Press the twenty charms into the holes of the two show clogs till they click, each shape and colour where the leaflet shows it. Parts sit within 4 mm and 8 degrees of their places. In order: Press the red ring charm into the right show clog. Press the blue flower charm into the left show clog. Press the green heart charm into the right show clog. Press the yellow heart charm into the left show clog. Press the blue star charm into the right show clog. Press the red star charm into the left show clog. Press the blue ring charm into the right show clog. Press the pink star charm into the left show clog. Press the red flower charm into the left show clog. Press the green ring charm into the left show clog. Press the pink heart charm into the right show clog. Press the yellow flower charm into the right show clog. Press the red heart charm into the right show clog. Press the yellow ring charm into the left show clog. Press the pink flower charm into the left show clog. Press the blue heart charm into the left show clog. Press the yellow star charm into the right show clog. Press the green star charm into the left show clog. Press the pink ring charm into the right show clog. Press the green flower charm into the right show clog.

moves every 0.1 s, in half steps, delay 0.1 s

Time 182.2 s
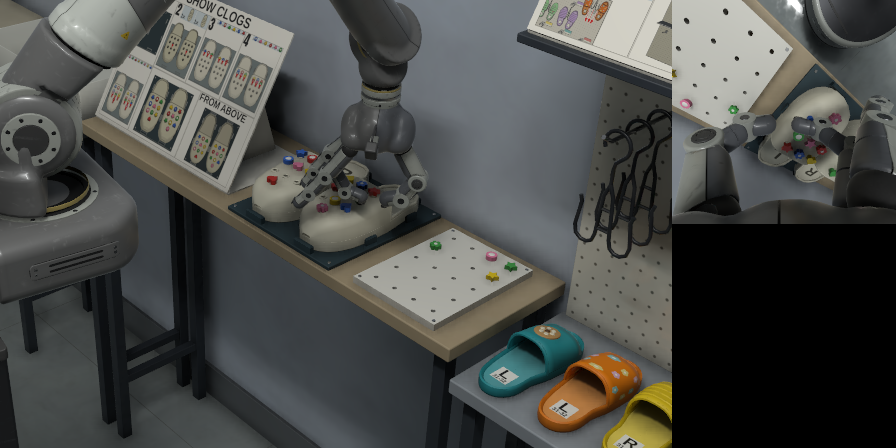C530 R529715628498600502403497526019t500478658i530614666m500520660r470617663e477579577

R613516444502534502500i500509492r500506496e546542485
R613528450500538500500m500501500r500504497
R609538456498540498500i500505496r500502498
R597546468496540496500i500503497
R585550478496538496500
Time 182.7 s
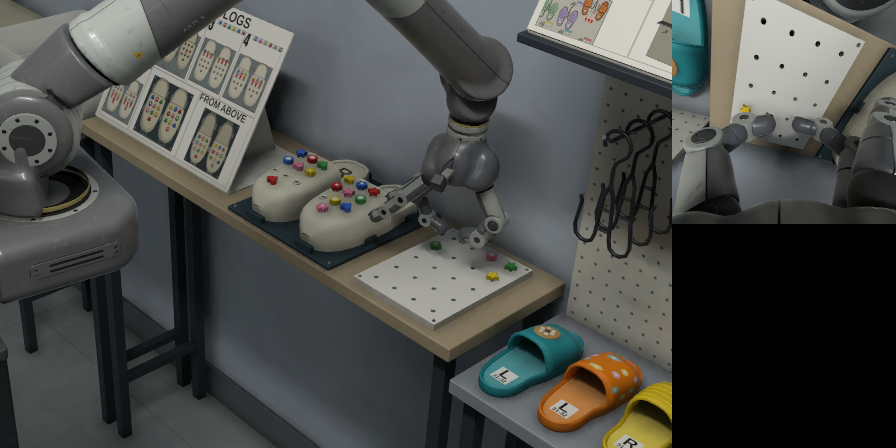C530 R559724615498600503419497559020t500477658i530620661m500521660r470622659e491595576

R568546485496532496500i500505496r500503497
R552538489496526496500i500508493
R526520495496514496500
R506506500498504496500i500504496r500504496
R500500502i500500499
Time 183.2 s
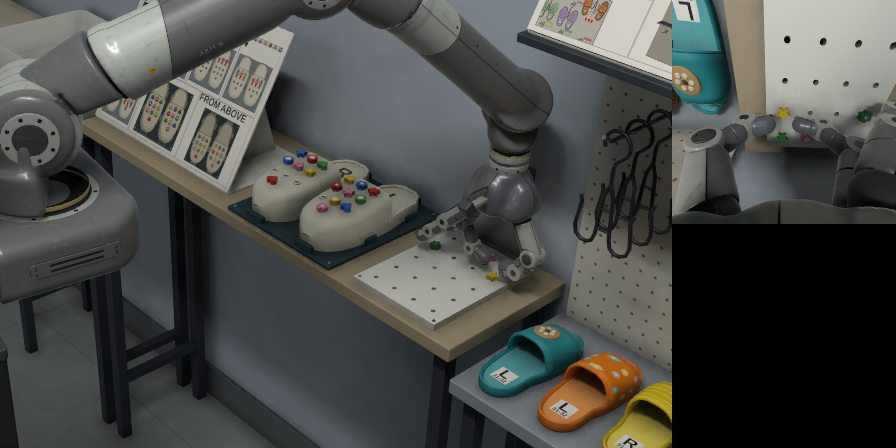C530 R570732613500600500432500574020t500477658i530625657m500521660r470622659e497605579

hold
hold
R500508502500498500500i500501500
R498518502
R500518500
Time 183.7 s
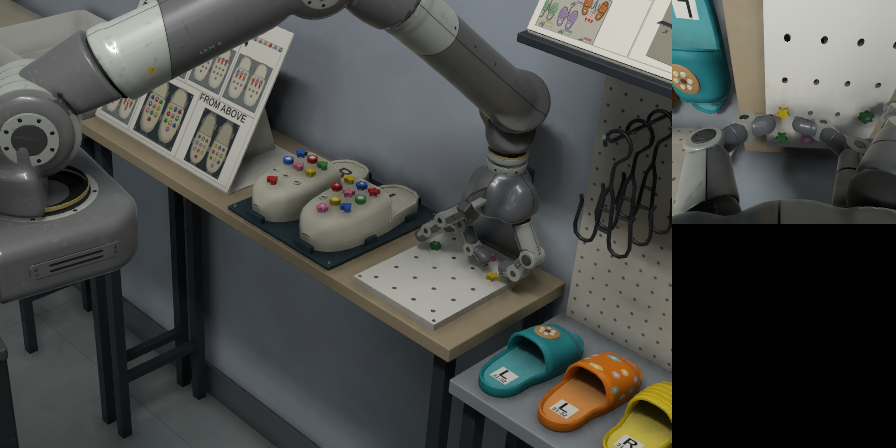C530 R570733613500600500432500573020t500477658i530626656m500521660r470622659e497606579

R500512500
hold
R500502500
hold
Rt500505500m500495500r500503498
hold
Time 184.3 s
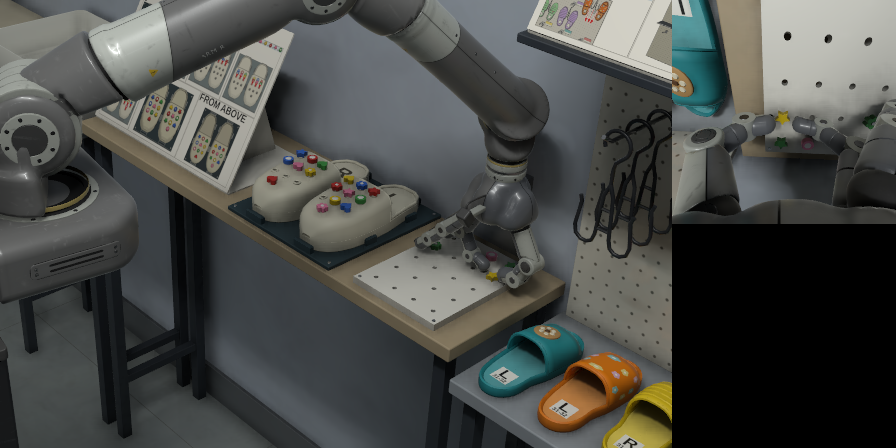C530 R570735613500600500432500573020t500478658i530625657m500521660r470622659e498607579

Rm500495500
Rt500499500m500499500
Rt500500499i500499501m500497498r500499501
Rt500502498i500495504m500495497r500493506
Ri500492507
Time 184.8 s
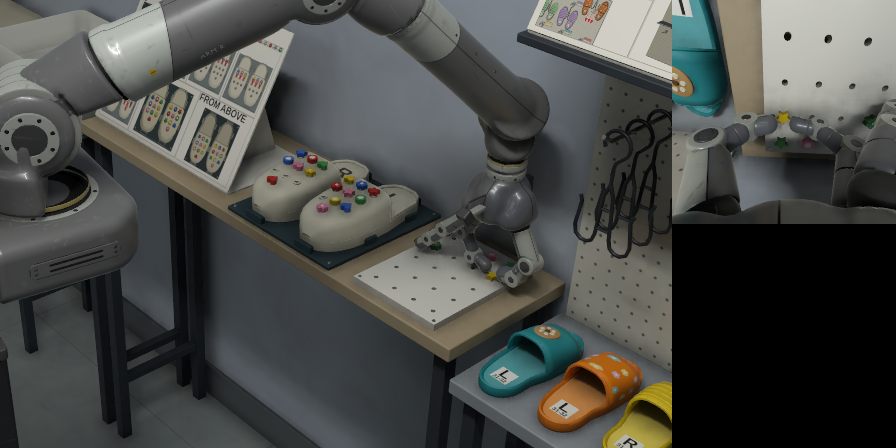C530 R570735613500600500432500573013t500480658i530623659m500516659r470623659e498607579

Ri500492506m500496499r500492506
Rt500503499i500492506r500492506
Ri500493505r500492506
Ri500492505r500492505
R500498500i500492505r500492505
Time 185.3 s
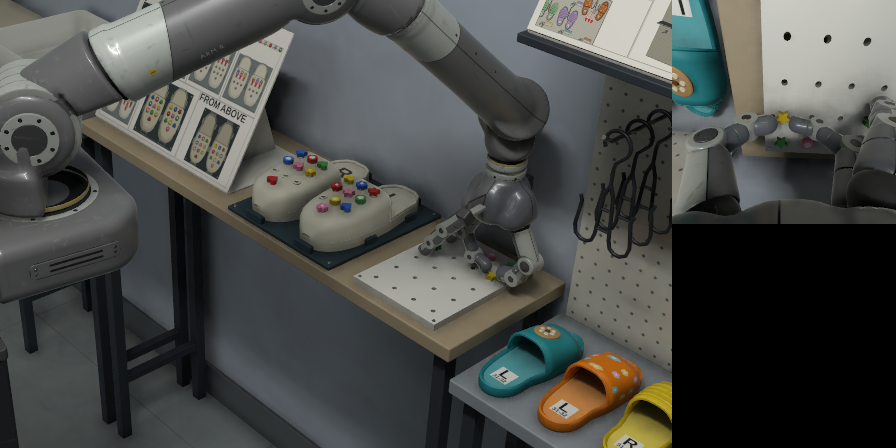C530 R570735613500600500432500573013t500480658i530614666m500516660r470613666e498607579

R500492500i500492505r500492505
R500482500t500503498i500492505r500492505
R500470500i500492504r500492504
R490460506500498500500
R470454519502494502500
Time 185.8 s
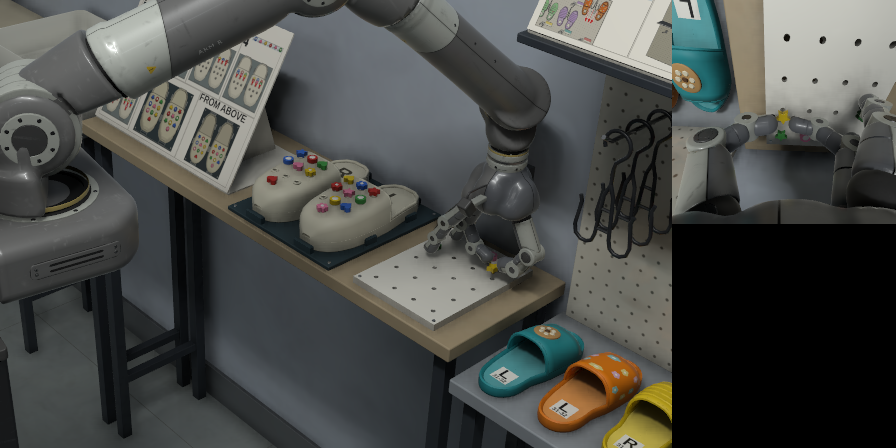C530 R569729614500600500431500572013t500480658i530601673m500516660r470601673e496603579

R449448533504492502500
R431446545504490502500
R417448552504484504500
R409452560504480504500
R401462566504478504500
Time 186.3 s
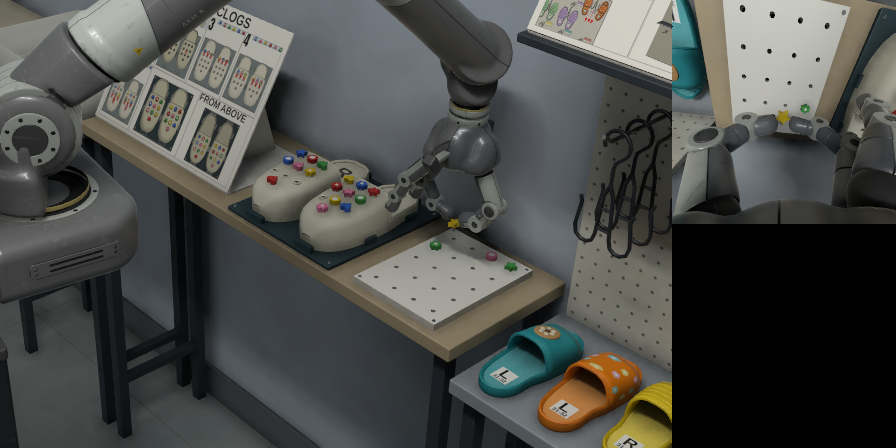C530 R550715626498600504422496563013t500480658i530601673m500516660r470600673e484587579

R392474570502476502500
R390486570500474500500
R388494570498472500500
R391502568498472500500
R393508568498474498500
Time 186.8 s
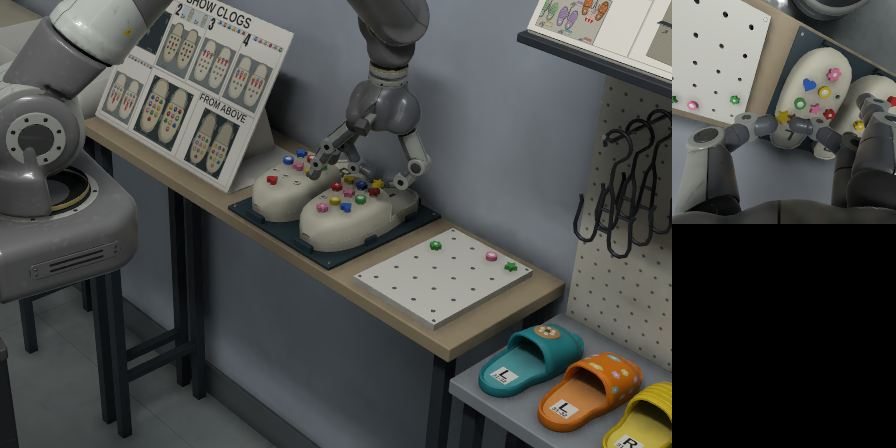C530 R522711644498600504410496544013t500480658i530601673m500516660r470600673e474579584

R397512564498476498500
R403514560498478498500
R417514548496482498500
R431512539496486498500
R455508525498490500500
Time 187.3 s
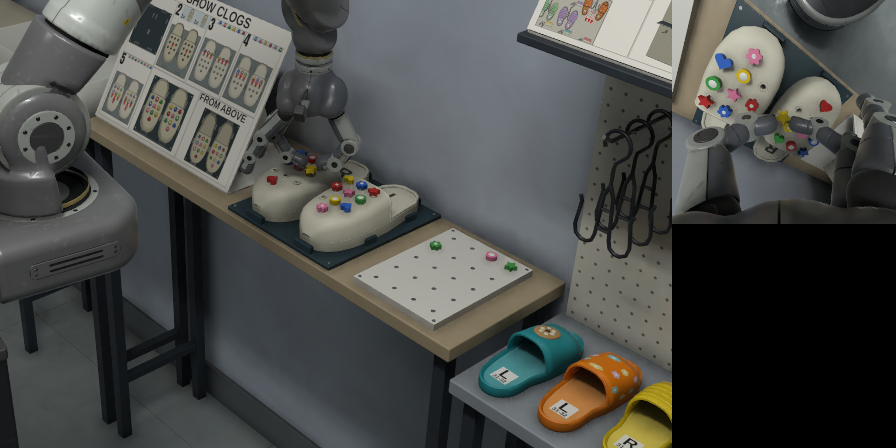C530 R495715660500600500403500523013t500480658i530601673m500516660r470600673e464576597

R482504510
hold
hold
hold
R500510500500504500500
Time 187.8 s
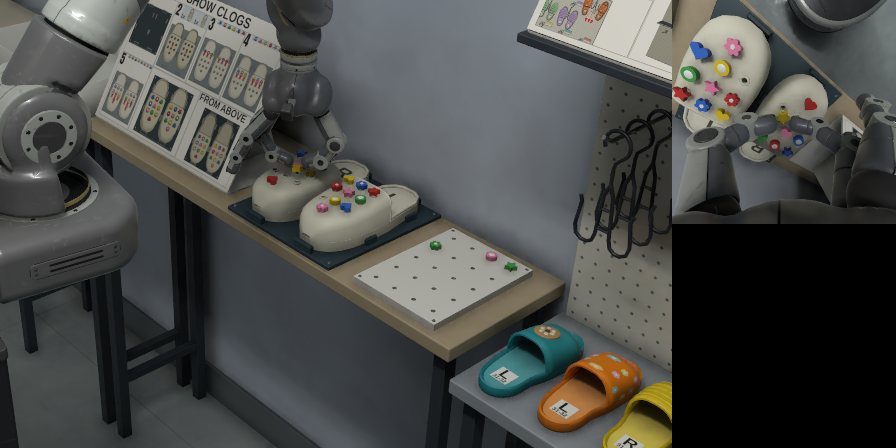C530 R492715662500600500402500521013t500480658i530601673m500516660r470600673e464576598

R500522500500506500500
R500524500
R500518500
hold
R500502500t500503499i500499501m500495497r500500501
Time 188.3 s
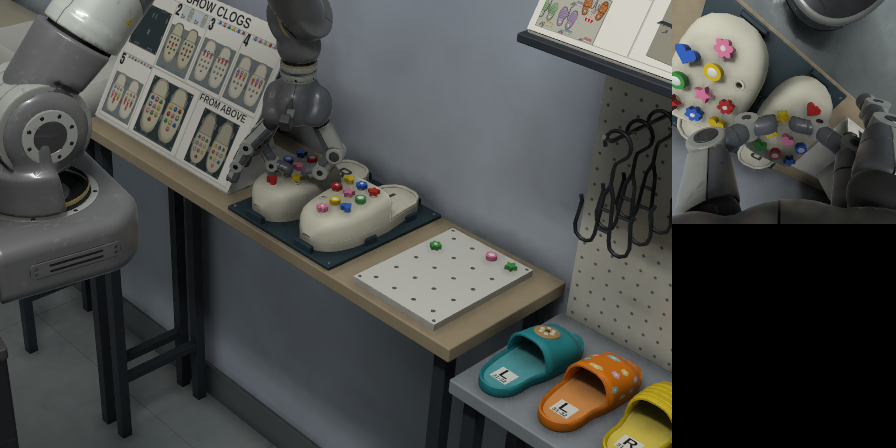C530 R492720661500600500403500524013t500480658i530601673m500516660r470600673e465578600

hold
hold
R500500500500510500500t500504498i500501500m500494497r500500499
R500502500500518500500t500507497m500490495
R500502500500512500500t500509496i500499501m500487493r500499500
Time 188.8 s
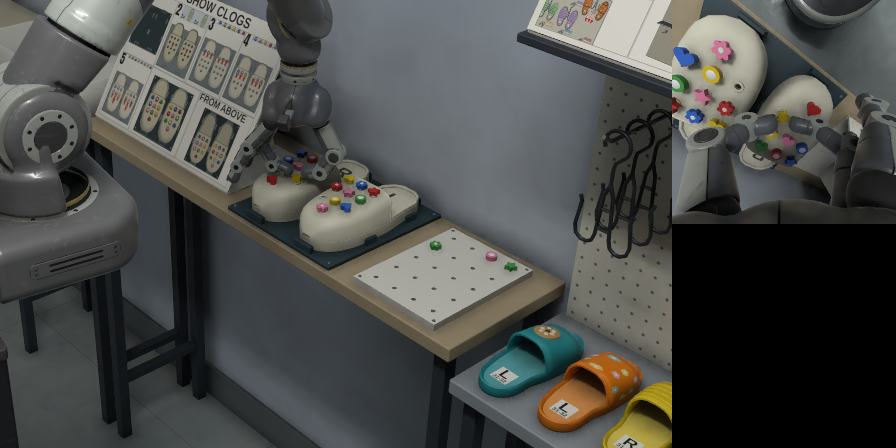C530 R492720662500600500405500531013t500480658i530601673m500516660r470600673e465578600

Ri500497501r500497502
Rm500486493r500496502
Ri500497501r500496502
Ri500497501
hold
R500502500500502500500
R500506500500510500500
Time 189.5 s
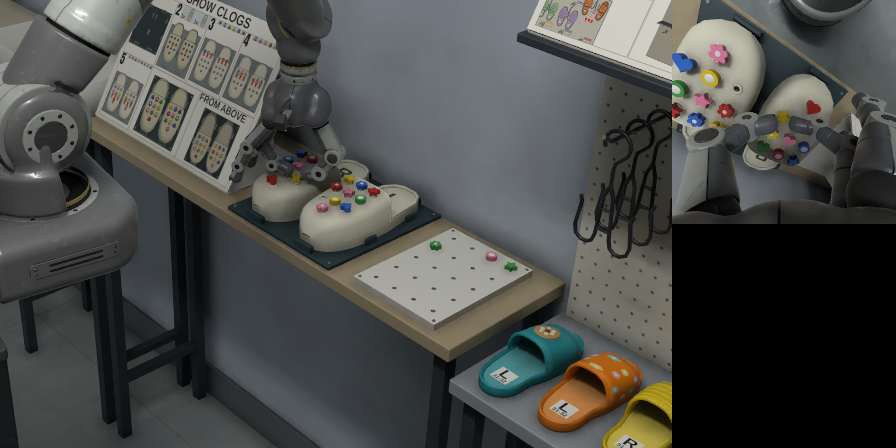C530 R492720662500600500405500532013t500480658i530596675m500516660r470596676e465578600

R502510500500516500500
R500514500
R500518500
R500518498
R500520500
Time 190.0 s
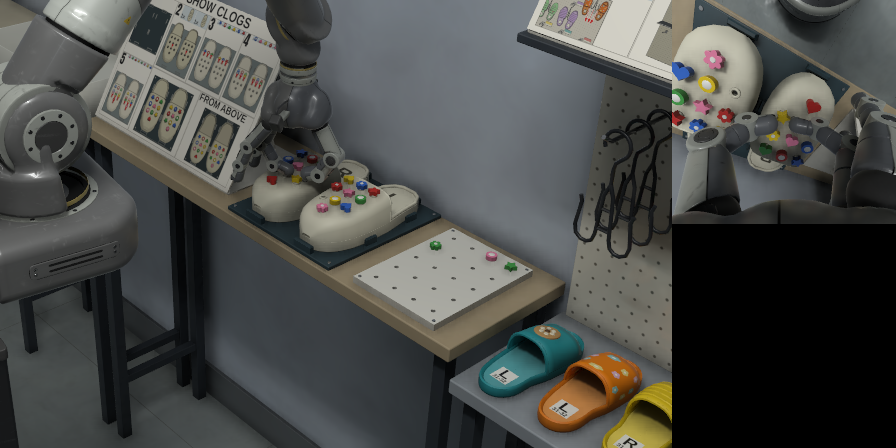C530 R492721662501600500408500539013t500480658i530595676m500516659r470596676e464579601

hold
hold
R500512500t500507497m500489496r500499500
R500508500t500502499m500496499
R500504500t500499500m500501500r500501500
R500498500r500501500
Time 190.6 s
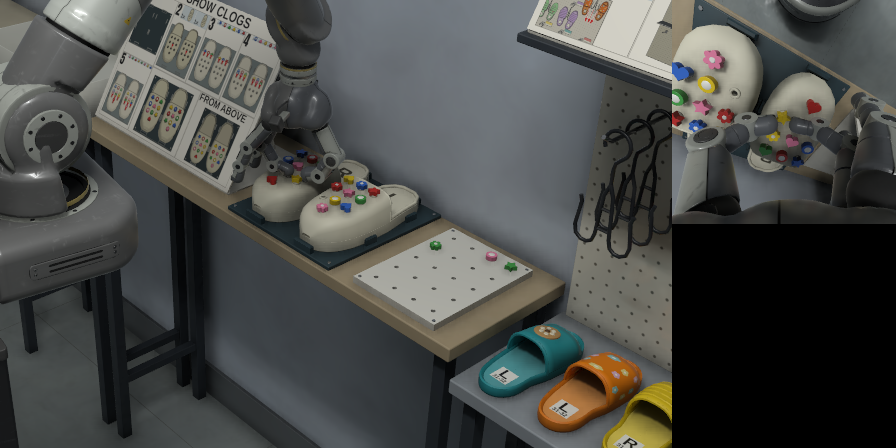C530 R492721662500600500408500539013t500480657i530595676m500516659r470595676e464579601

R500490500
R504480498i500502499r500501499
R526470485500502502500t500498500i500514493m500503500r500515492
R557462473502502502500i500520489m500503501r500520489
R583468460504502502500i500519488r500519488
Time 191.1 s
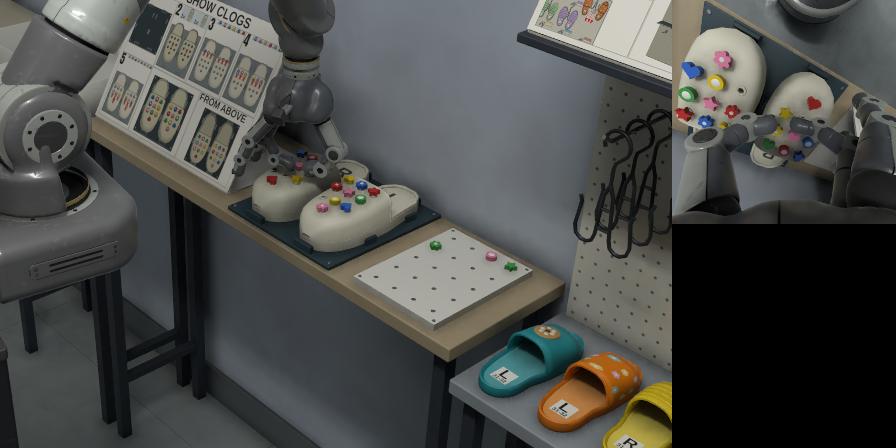C530 R496716660500600500408500540016t500479657i530604672m500518659r470604672e465576596

R597480450504504504500t500499501i500515489r500513490
R607492446504504504500i500510492r500505496e539516465
R615500444504504502500i500507495r500506495e543524469
R617506443504504500500e551532467
R617514441504504500500i500501499r500505496
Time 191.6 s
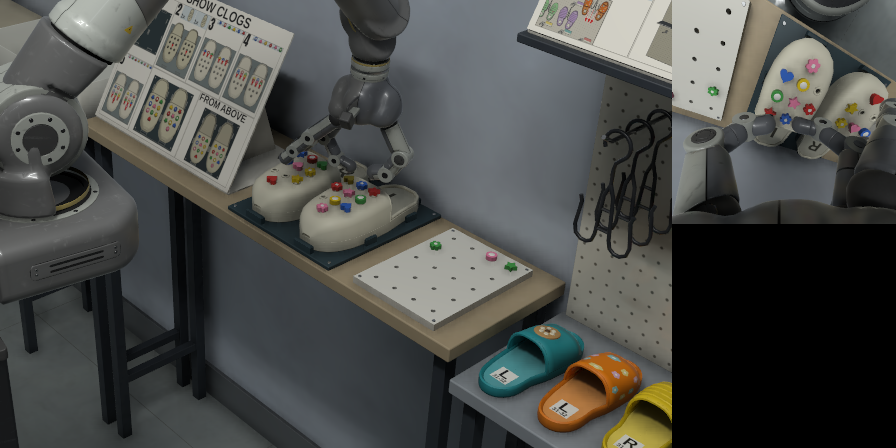C530 R525712646497600504410496543019t500477658i530624657m500520660r470619662e477581586

R615522440504506498500r500505496
R613530442i500502498r500505496
R611538446502504496500
R609546448504506494500
R601550452504504492500
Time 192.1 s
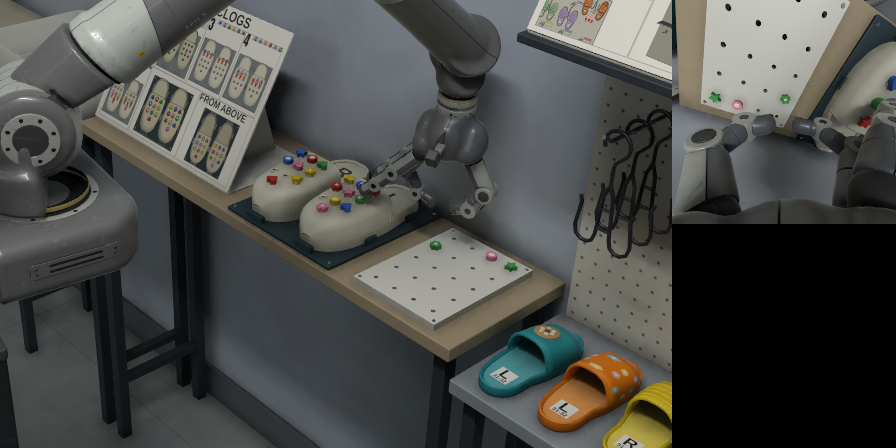C530 R554719631498600507411495546019t500477658i530622659m500520660r470624658e489593580

R589550456502504490500
R573544466502504490500
R557536475502502492500
R532520487
hold
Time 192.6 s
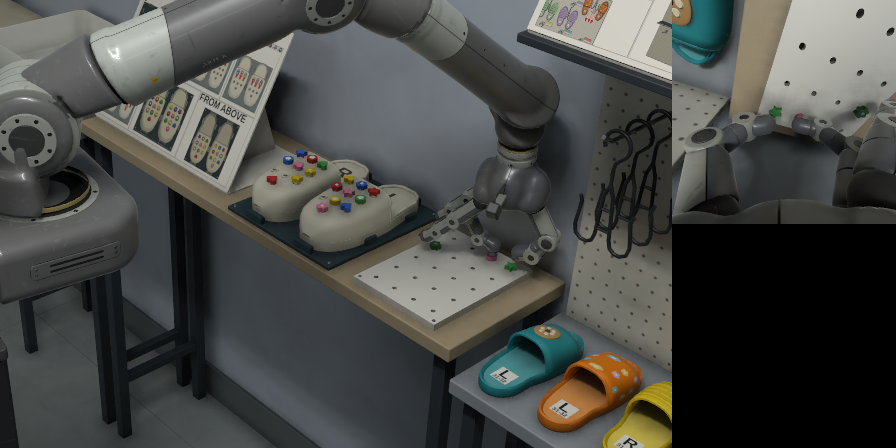C530 R578732620504599509413499549019t500477658i530623659m500520660r470624657e500611575

hold
hold
R500508502498500498500
R500514502
R500514502
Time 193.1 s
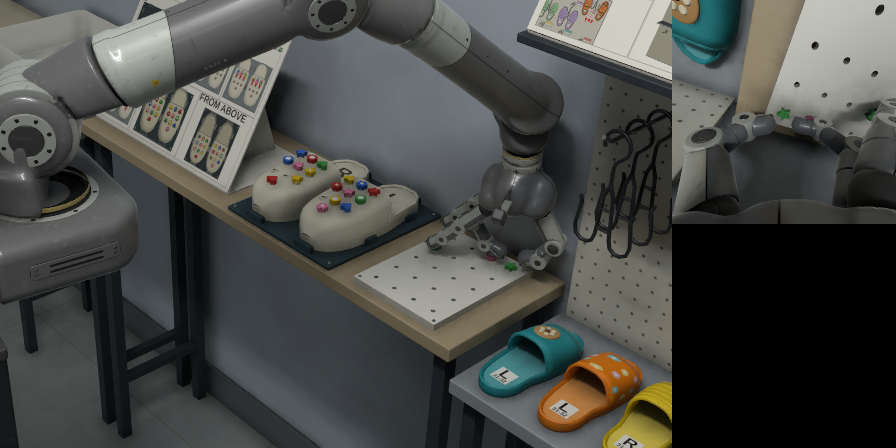C530 R578733620505599509413500548019t500477658i530623659m500520660r470624657e500611576

R500510500
R500506500
hold
hold
Rt500505500i500502498m500496501
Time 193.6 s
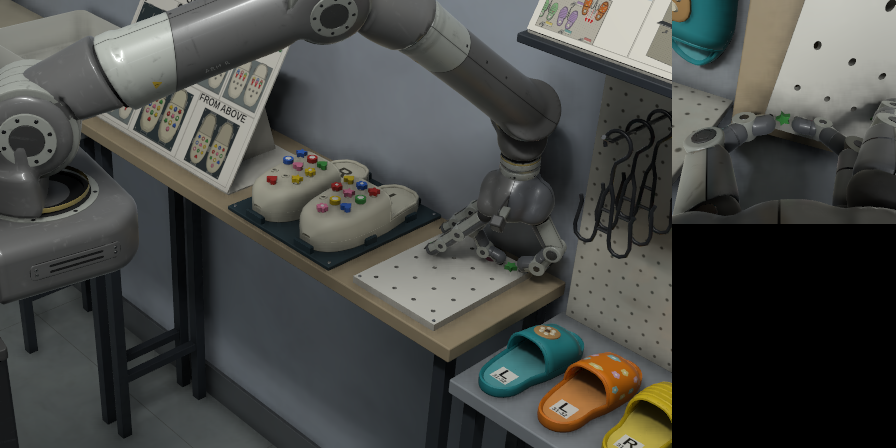C530 R578735620505599509413501548019t500477658i530623659m500520660r470624657e501612576

hold
Rt500505500m500495500
Rt500501500m500494500
Rt500500499m500498499
Rt500502498i500500499m500495497r500497503
Ri500496503r500493506
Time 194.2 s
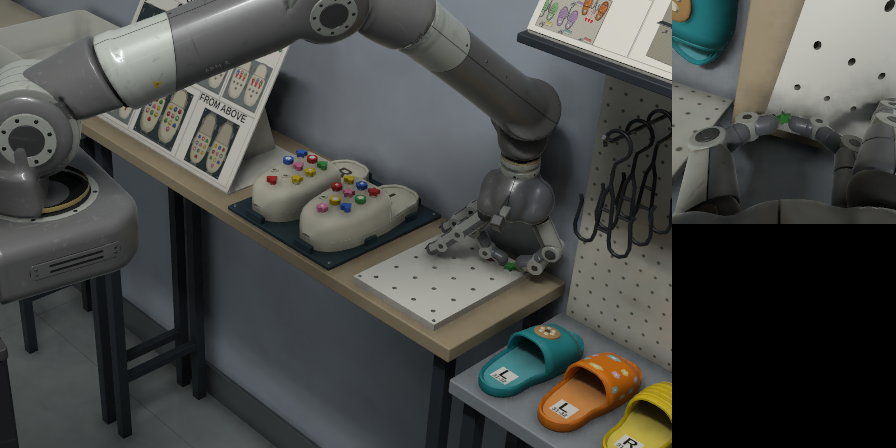C530 R578735620505599509413501548012t500480659i530622660m500516661r470624657e501612576

Rt500504498i500494505m500495498r500493506
Ri500495504r500492506
Ri500495504r500492506
R500502500500500498500r500492506
Ri500495504r500492505
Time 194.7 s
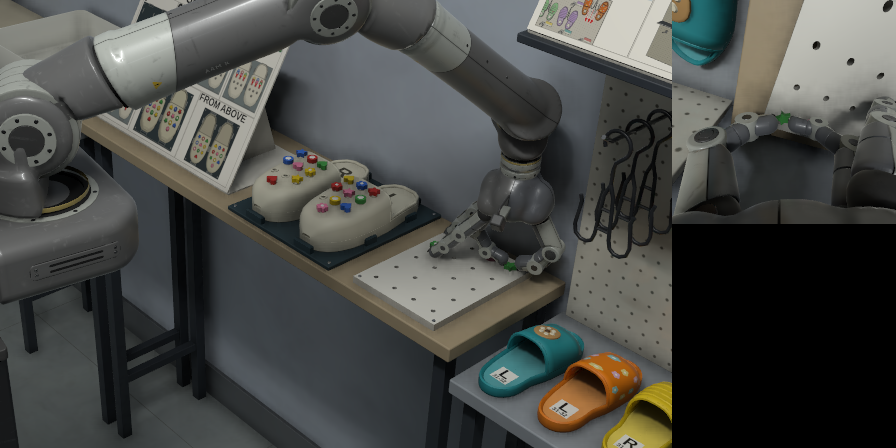C530 R578735620505599509413500549012t500480658i530616664m500515660r470613666e501612576

hold
hold
R502496500r500495503
R502486500
R500474500r500495503
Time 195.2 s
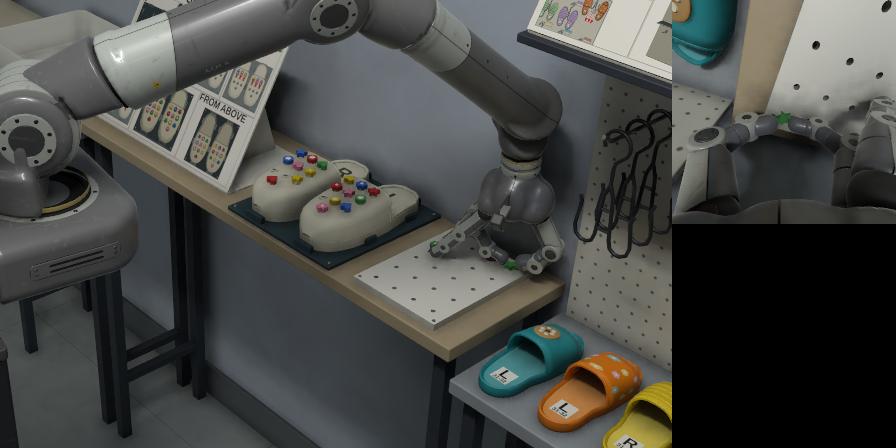C530 R578733620505599509413500549012t500480658i530613667m500515661r470604672e500611576

R494466502
R474460505500492500500
R448454511502484500500
R424450518502478502500
R407450524502472502500
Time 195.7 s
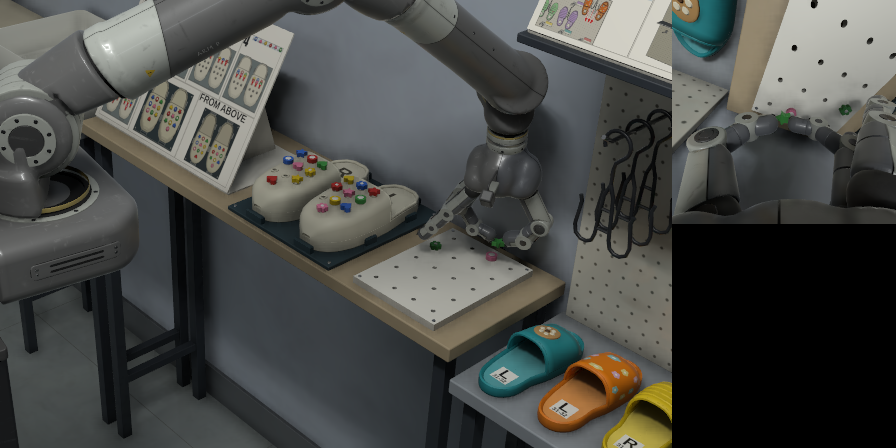C530 R570723622505599510409500541012t500480658i530612668m500515661r470602673e496602574

R395454532502470502500
R387458536500470504500
R383468543500470504500
R381478551500472502500
R381488555498474502500
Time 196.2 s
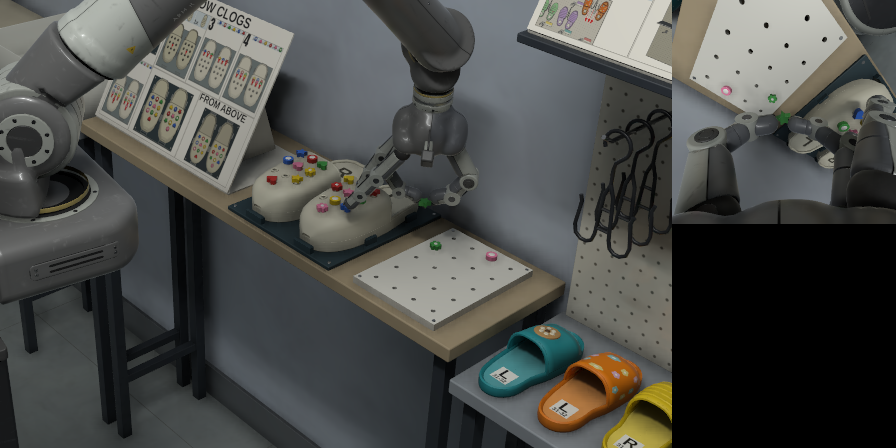C530 R536712633501599512401500512012t500480658i530612668m500515661r470602673e480581573

R383494555498476500500
R391504554498478500500
R399510548498480500500
R417518538498484500500
R437520529500488500500
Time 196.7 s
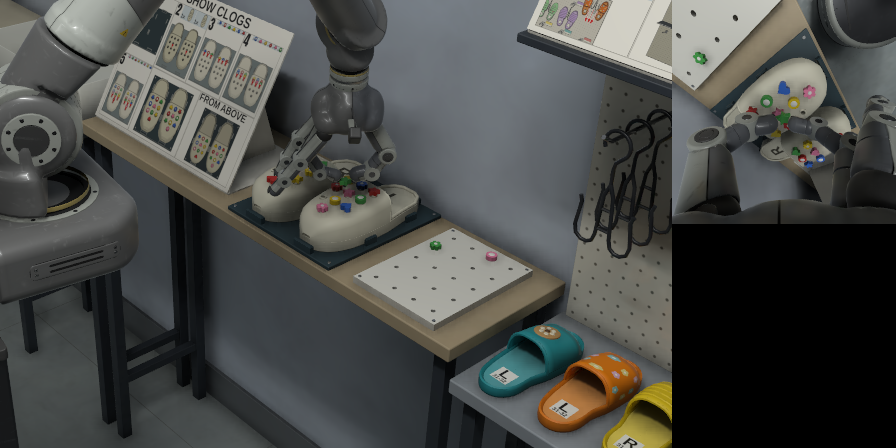C530 R508714647500599510400501491012t500480658i530612668m500515661r470602673e470575581

R468514515500492502500
R490504504
hold
hold
R500510496
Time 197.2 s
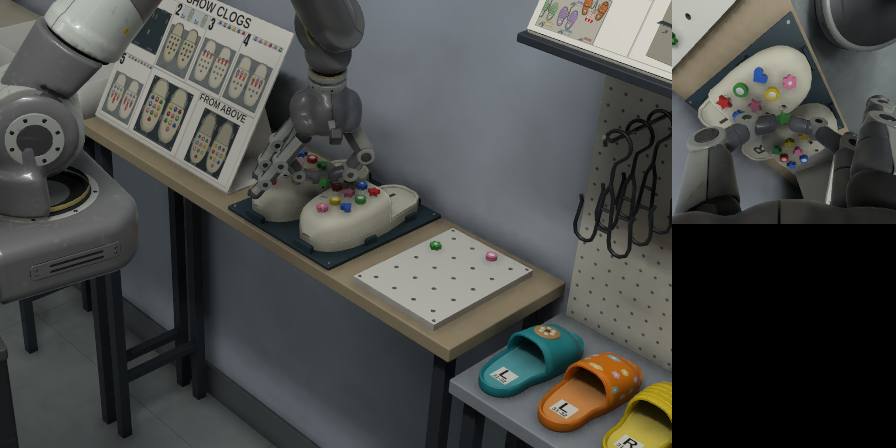C530 R503715649499599510401500488012t500480658i530612668m500515661r470602673e470575582

R502520496
R502520498
R500514498
R500508498
Rt500503498m500496498r500499500
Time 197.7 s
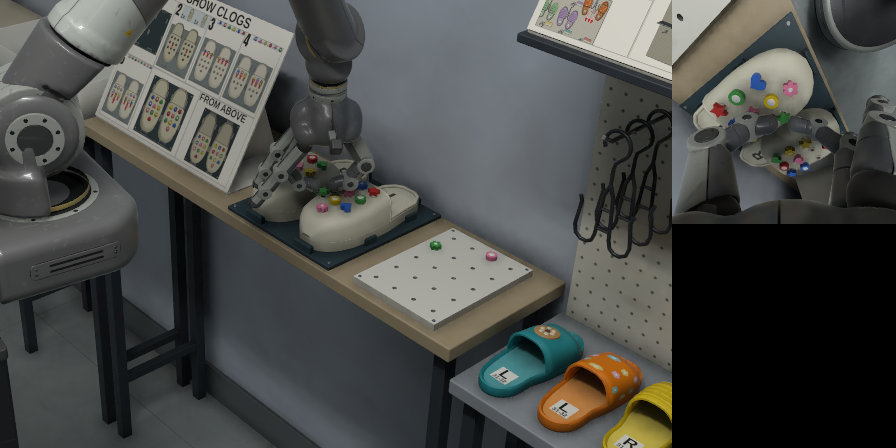C530 R503720648499599510401500488012t500480658i530612668m500515661r470602673e472577583

Rt500501499m500499499
Rt500499500m500501500r500501500
R500500500t500497500m500502500r500501500
Rm500503500
hold
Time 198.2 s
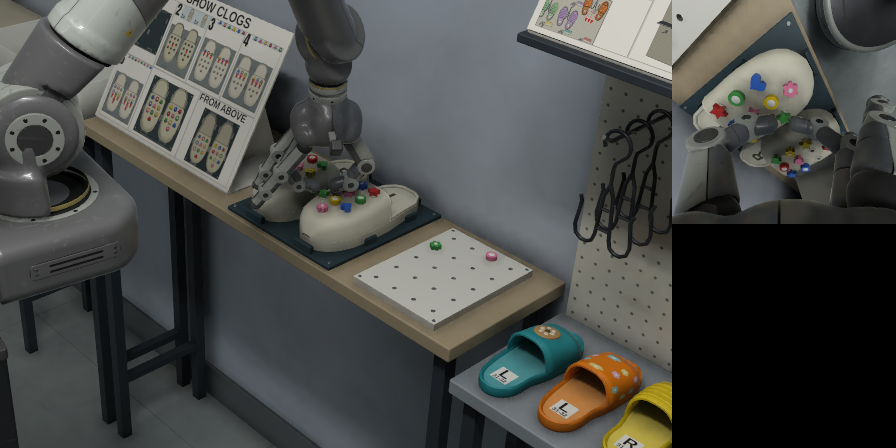C530 R503720648499599510401500488015t500479658i530612668m500517661r470602673e472577583

Rt500498501
R500498500t500498501
R500494500
R500492500i500501499m500501500r500501499
R498492498t500500499i500503498r500505497
Rt500501500i500508494r500514491
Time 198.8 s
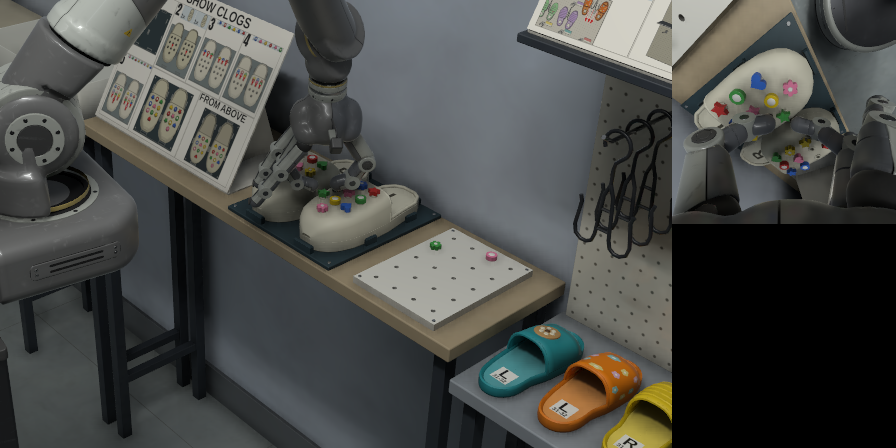C530 R503718648499599510401500488019t500477659i530611668m500519661r470602673e472576583

Rt500502499i500510492r500516489
R500500500r500514490
Ri500505495r500510492
Rt500504500i500505495m500495499r500507494
Rt500505500m500494499
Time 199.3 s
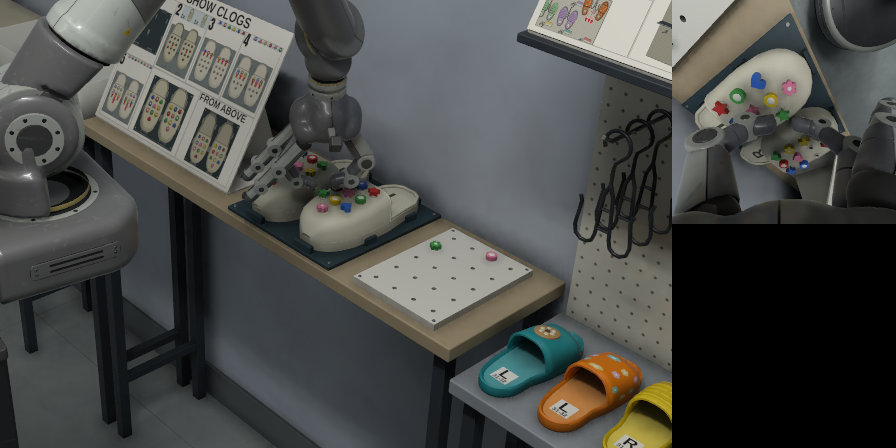C530 R503718648499599510401500488017t500479658i530620661m500519661r470622659e471576583

hold
Rt500504500m500495500
Rt500503500m500495500
Rt500504500m500495500
Rt500504500m500495500
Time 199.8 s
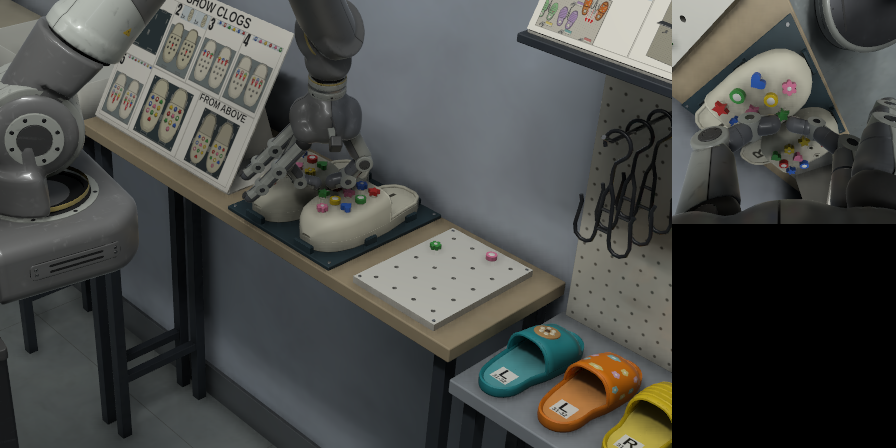C530 R503718648499599510401500488004t500484658i530619662m500512660r470622659e471576583

Rt500504500
Rt500505500
R500504500t500501499m500498499
R500510500t500502498i500503498m500496498r500499500
R500512500i500501500r500498502
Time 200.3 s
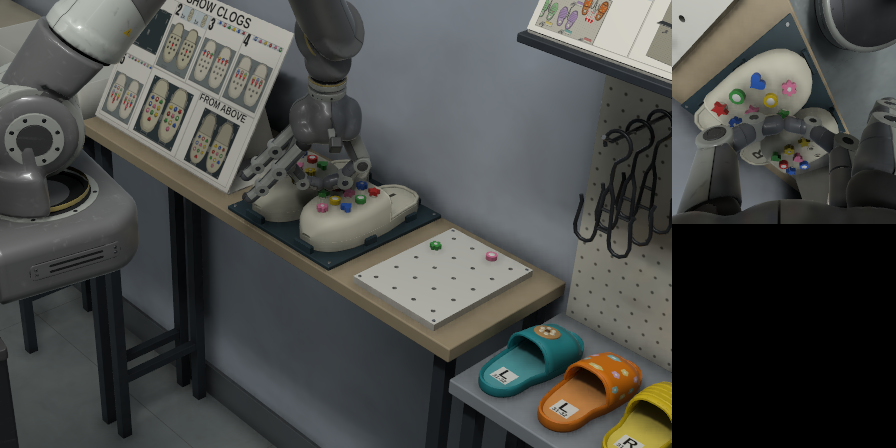C530 R503719648499599510401500488000t500488658i530620661m500508660r470621660e472577583

R500510500i500499501m500496498r500497502
R500510500t500502499m500495498
R500514500t500505498i500496503m500491496r500499501
R500516500t500506497i500494505m500489494r500498501
R500518500500500500500i500493505m500489495r500497502
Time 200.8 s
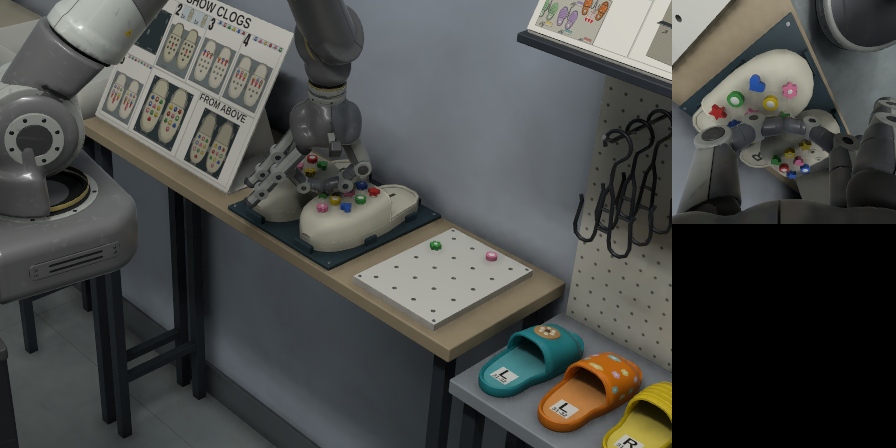C530 R503720648499599510401501488000t500489656i530616664m500507658r470614666e473577584

Ri500492506r500496503
R498516500i500493504r500492505
Ri500495504r500494504
Ri500497502r500497502
R498514500i500495503r500497502
R498506500i500497501
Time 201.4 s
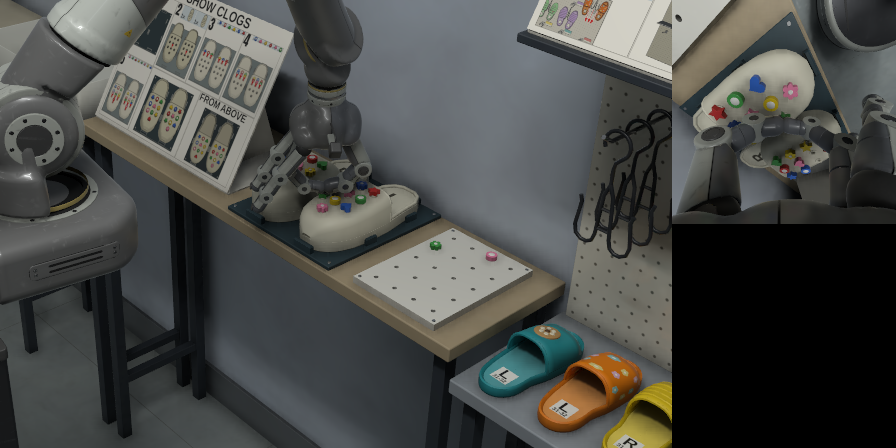C530 R503720648500599510401501488000t500489656i530607671m500506658r470607671e473577584

R498496500t500505499i500499500m500490497r500499500
R498482500t500501499i500507496m500496498r500505496
R504470498t500495501i500515490m500506500r500515490
R526468487500508502500t500490502i500518486m500514501r500519486
R553474477500516504500t500490502
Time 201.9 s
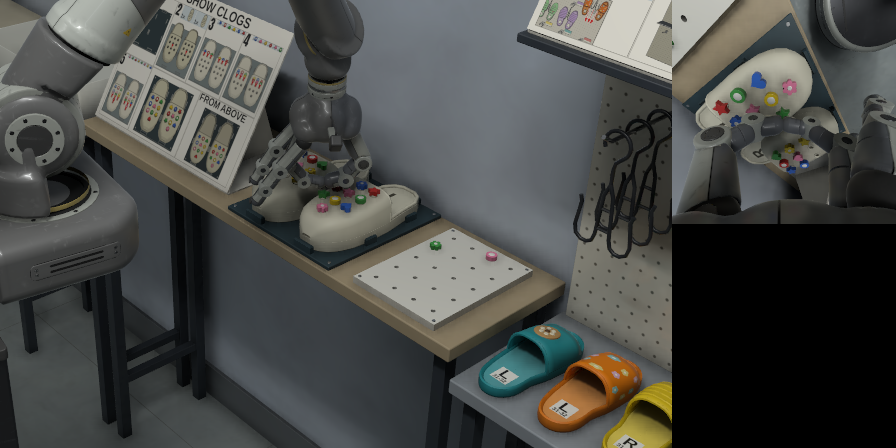C530 R504716648499599510401501489000t500486657i530614666m500509659r470614666e471575581

R575482468498522504500t500493500i500510492m500509501r500508493e514506484
R591488460498528504500i500507494e522514486
R603496458500534506500
R613504454500538506500t500499500
R617512457500542504500
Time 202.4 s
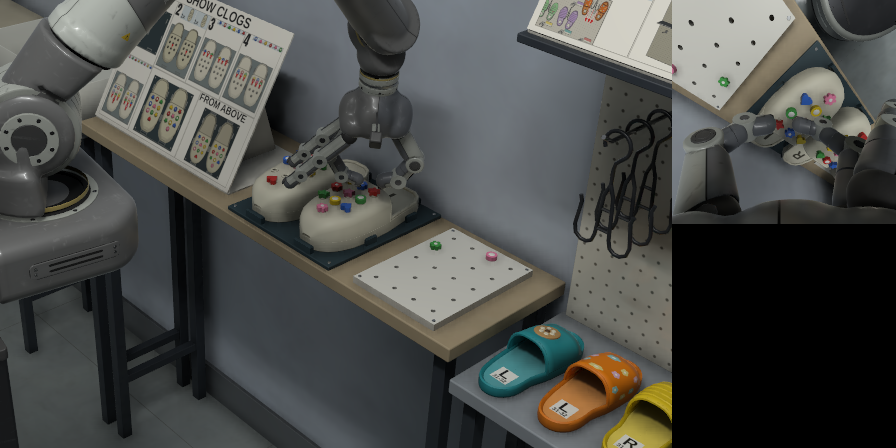C530 R525712639497600510401496512019t500478657i530624657m500520660r470625657e476579577

R615522460500546500500
R609534468500548498500
R601544474500550496500
R590552484498552494500
R578556492498550492500
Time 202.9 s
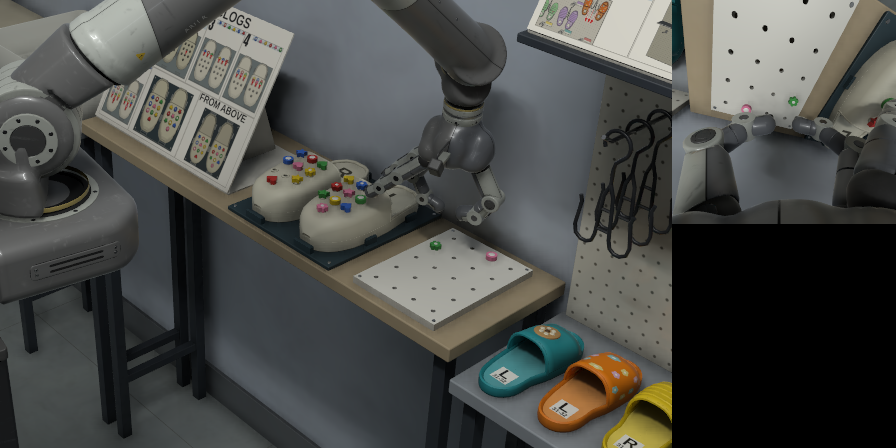C530 R558721628501599510419495558020t500477658i530625657m500520660r470625657e492596578

R560554497496542490500
R544544499496534492500
R524524503498520494500
hold
R498500500
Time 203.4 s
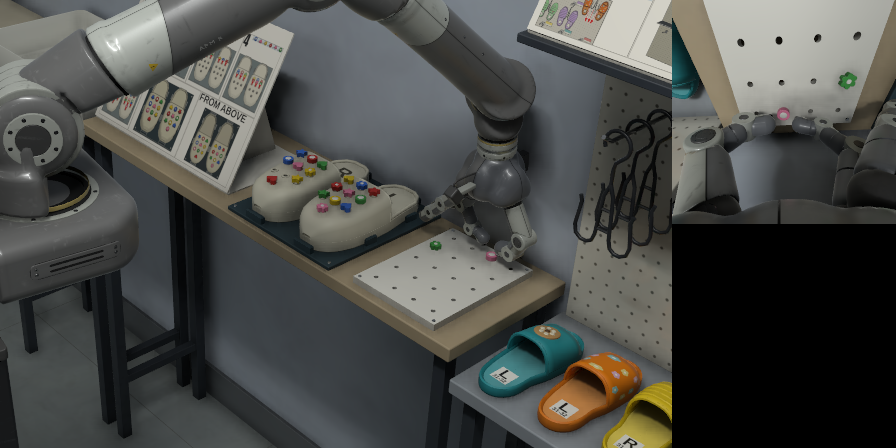C530 R572732627508600506441500580020t500477658i530625657m500520660r470625657e495605585

hold
hold
hold
R500508502
R500516504502498500500
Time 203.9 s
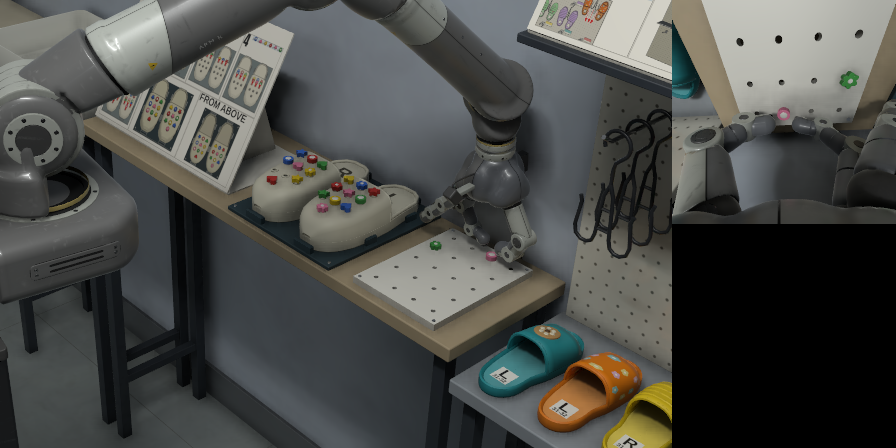C530 R571732627509599506440500580020t500477658i530625657m500520660r470625657e495605585

R500518502
R500512500
hold
hold
Rt500505500m500496500
Rm500495500
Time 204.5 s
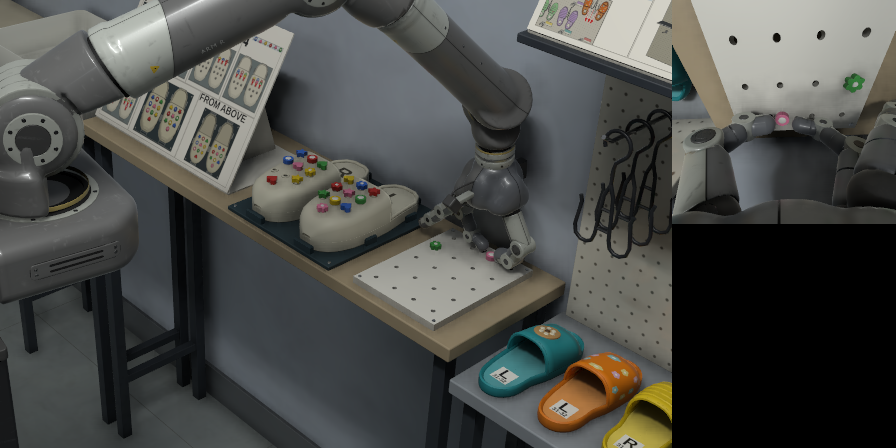C530 R571735628508599507440499580020t500477658i530625657m500520660r470625657e496607585

Rt500505500m500495500
Rt500504500m500495500
Rt500498500m500498500
Rt500500499i500499501m500497498r500498502
Rt500502498i500495504m500495497r500493506
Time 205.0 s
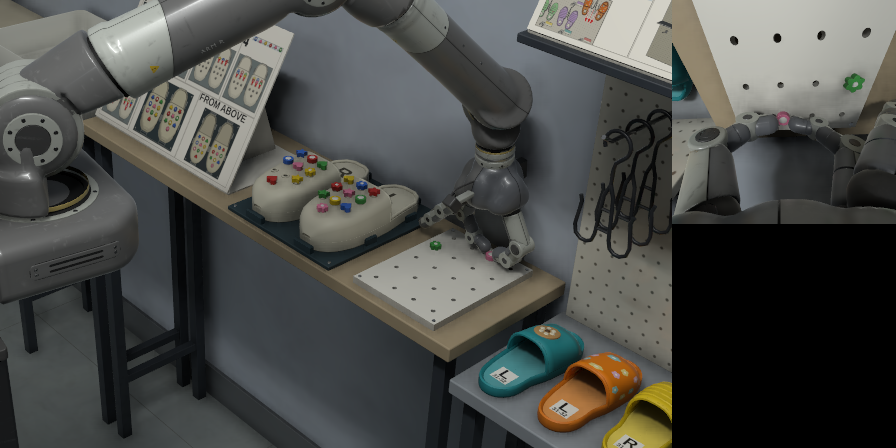C530 R571735628508599507440499580012t500480658i530625657m500515661r470625657e496607585

Ri500491507r500493506
Rt500504498i500492506r500492506
Ri500492506r500492506
Ri500492505r500492506
Ri500492505r500492505
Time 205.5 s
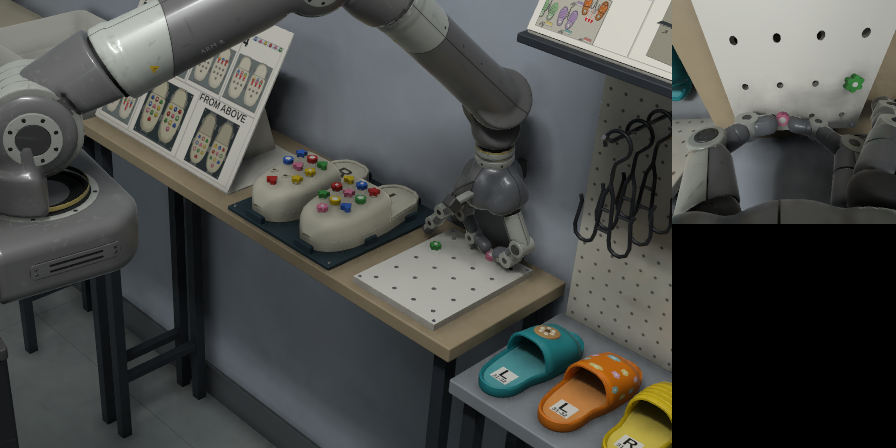C530 R571735628508599507440499580011t500481658i530613666m500515660r470613666e496607585

R500494500i500492505r500492505
R500484500i500493504r500493504
R500474500i500493504r500493504
R496468498500502500500i500494504
R476466495500518500500
